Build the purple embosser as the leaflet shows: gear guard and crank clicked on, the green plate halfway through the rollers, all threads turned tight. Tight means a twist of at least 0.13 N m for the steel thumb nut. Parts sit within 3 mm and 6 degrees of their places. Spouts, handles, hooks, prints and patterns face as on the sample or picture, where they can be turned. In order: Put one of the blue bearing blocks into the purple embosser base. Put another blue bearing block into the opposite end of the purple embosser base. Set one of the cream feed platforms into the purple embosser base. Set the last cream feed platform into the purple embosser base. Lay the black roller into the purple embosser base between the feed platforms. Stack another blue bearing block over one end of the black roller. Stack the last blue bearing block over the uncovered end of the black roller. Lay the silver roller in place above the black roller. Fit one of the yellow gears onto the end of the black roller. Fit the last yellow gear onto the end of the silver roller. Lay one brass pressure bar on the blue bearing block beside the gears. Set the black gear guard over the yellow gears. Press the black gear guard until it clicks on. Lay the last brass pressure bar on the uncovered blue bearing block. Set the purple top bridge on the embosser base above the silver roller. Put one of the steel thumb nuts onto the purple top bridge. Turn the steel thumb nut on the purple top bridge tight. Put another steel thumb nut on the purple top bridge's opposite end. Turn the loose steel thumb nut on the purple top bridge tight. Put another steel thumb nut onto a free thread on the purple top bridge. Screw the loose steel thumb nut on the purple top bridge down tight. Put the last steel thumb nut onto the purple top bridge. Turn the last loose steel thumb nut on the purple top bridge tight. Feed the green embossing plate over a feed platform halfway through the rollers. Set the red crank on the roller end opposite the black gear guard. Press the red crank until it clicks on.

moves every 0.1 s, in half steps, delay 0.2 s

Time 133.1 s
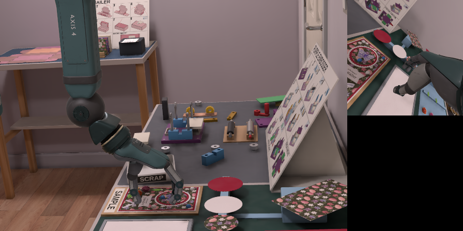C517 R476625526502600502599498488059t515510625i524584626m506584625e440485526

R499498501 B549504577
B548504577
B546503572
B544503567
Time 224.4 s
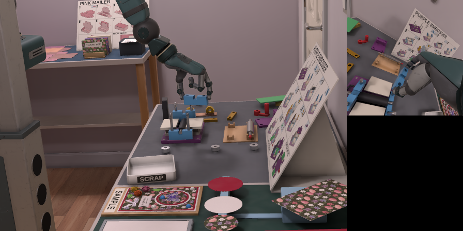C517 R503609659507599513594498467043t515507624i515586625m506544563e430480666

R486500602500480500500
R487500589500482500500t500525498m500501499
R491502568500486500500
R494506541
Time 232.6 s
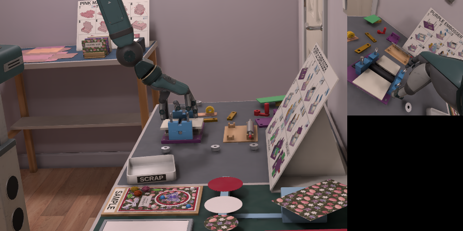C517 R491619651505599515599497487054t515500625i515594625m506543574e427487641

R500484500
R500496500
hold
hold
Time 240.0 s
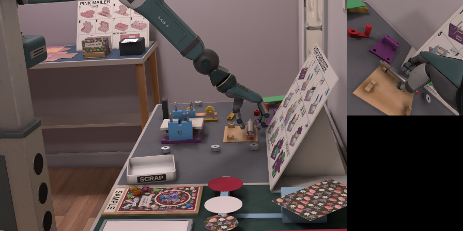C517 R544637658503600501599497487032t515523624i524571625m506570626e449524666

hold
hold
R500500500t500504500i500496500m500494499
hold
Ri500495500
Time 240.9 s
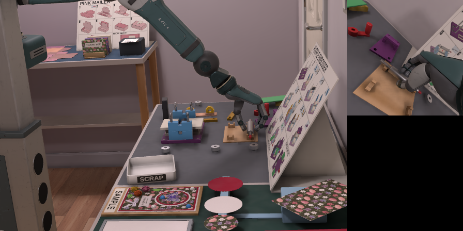C517 R544638658503600501599497487021t516527624i524564625m506563625e449526666

Rt500498500i500495500m501500500
Rt500504499i500498499m500498499
Rt501515496i499494498m500494497
Rt502524492i498491496m499490495
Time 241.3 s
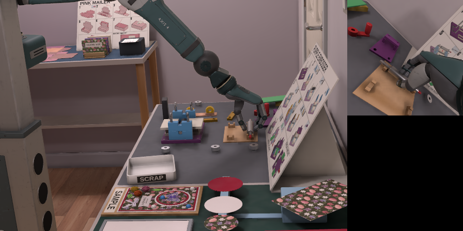C517 R544638658503600501599497487018t515527624i524560626m507561626e449526666

Rt502525491i498489496m499489495
Rt502525491i498487495m499488494
Rt502524492m499488495
hold
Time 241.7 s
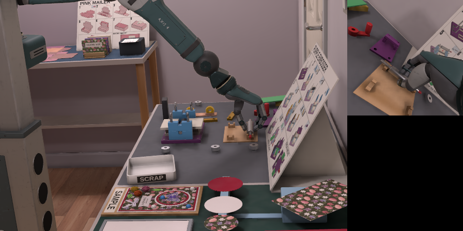C517 R544638658503600501599497487015t515530624i524560625m506560625e449526666

hold
hold
R500484500
R500466500
R500436500
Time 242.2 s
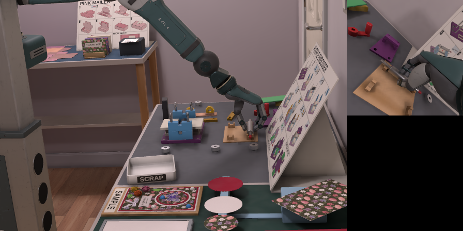C517 R544638658503600501599497487015t515530624i524560625m506560625e449526666

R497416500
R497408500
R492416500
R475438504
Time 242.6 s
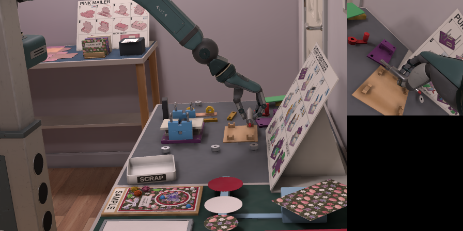C517 R544626658503600501599497487015t515530624i524560625m506560625e448515666

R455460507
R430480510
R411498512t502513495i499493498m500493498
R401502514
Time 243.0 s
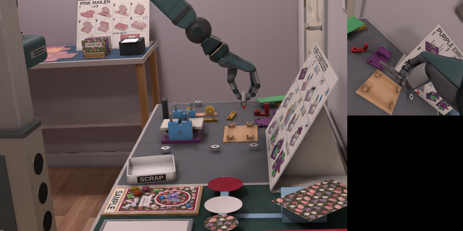C517 R538612659504600501599496487000t516542621i523553623m506553622e443501666

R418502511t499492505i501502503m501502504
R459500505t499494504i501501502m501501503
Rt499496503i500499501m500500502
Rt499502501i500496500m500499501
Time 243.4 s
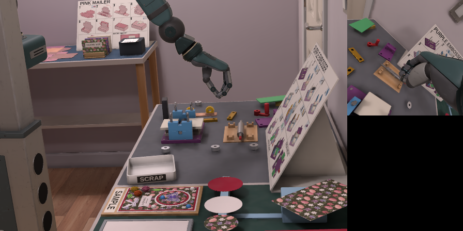C517 R519612662504600501599496487000t516544621i523553624m506551623e437489667

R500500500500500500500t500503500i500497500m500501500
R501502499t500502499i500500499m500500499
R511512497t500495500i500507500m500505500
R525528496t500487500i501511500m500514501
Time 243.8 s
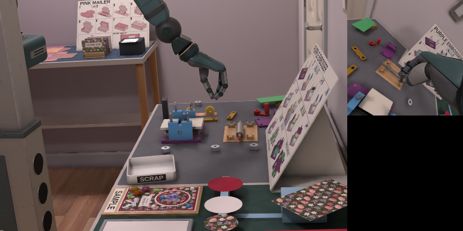C517 R518612662504600501599496487000t515541624i524551625m506552625e436489667

R544546495t500483501i500516501m500518501
R556558493t500486500i500514500
R561564491501502501500t500492500
R555558491
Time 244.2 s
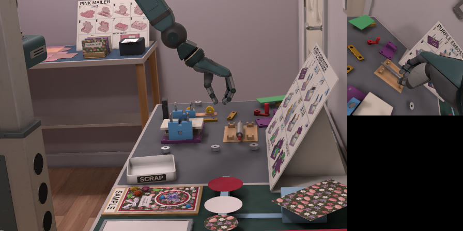C517 R524617661503600501599497487016t515531624i525561625m507563626e440495667

R539542493
R523524497
R510510498
hold
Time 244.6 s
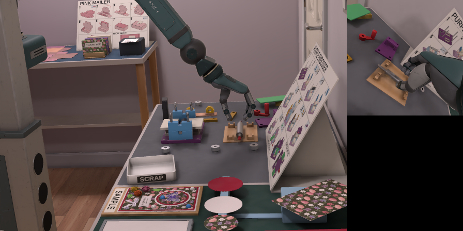C517 R535629659502600501599498486032t515523624i524571625m506570626e447511666

hold
R500500500
hold
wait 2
R500508500
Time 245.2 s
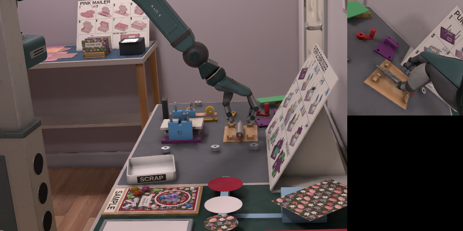C517 R536631659503600501599497486032t515523624i524571625m506570626e447514666

R500520500
R500530500499498499500
R500532500
R500528500
R500520500
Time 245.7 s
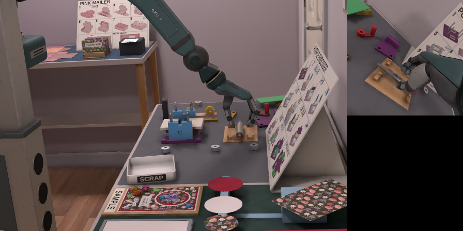C517 R536636659503600501599497487032t515523624i524571625m506570626e448518666

R500510500
hold
hold
Rt500506500i500496500m500494500
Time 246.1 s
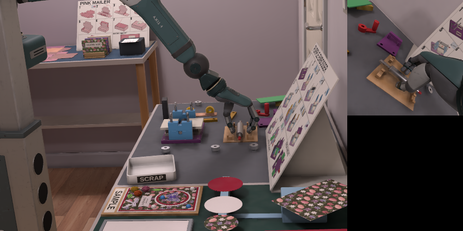C517 R536639659503600501599497487032t515523624i524571625m506570626e449521666

hold
Rt500506500i500496500m500494500
R500502500t500505500i500496501m500494500
Rt500500499i500496501m500494500
Rt500499500i500495500m500497500
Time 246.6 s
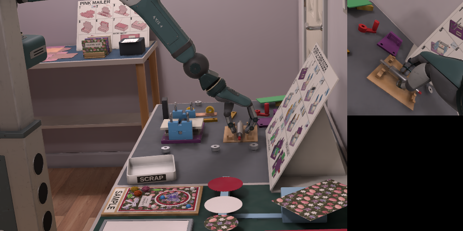C517 R536639659503600501599497487023t515527625i524567625m506564626e449520666

Ri500493499m500500499
Ri500493499
hold
Rt501510498i499496499m500494499
